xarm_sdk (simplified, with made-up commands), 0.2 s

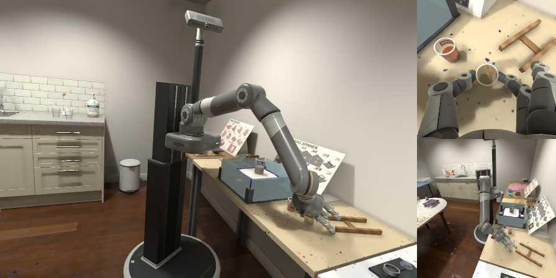R 710 -6 46, 8 70 -71, 100 -10 2, 39, tips 0 -32 176, 30 101 174, 0 30 178, -30 94 176. Base. Camera 797 -1028 516, -51 83 -20, 84 54 10
arm.set_servo_cartesian([709.6, -5.7, 45.6, 178.6, -44.8, 85.5])
arm.set_gripper_position(216)
arm.move_thumb(0.0, -31.9, 175.6)
arm.move_index(30.3, 100.8, 174.2)
arm.move_middle(0.0, 30.1, 178.3)
arm.move_ring(-30.3, 94.3, 176.2)
base.move(0.0, 0.0, 0.0)

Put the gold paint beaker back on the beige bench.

arm.set_servo_cartesian([709.6, -5.7, 45.7, 178.6, -44.8, 85.5])
arm.set_gripper_position(248)
arm.move_thumb(0.0, -35.9, 175.6)
arm.move_index(30.3, 99.9, 174.6)
arm.move_middle(0.0, 33.1, 178.3)
arm.move_ring(-30.3, 94.1, 176.3)
base.move(0.2, 0.0, 0.0)
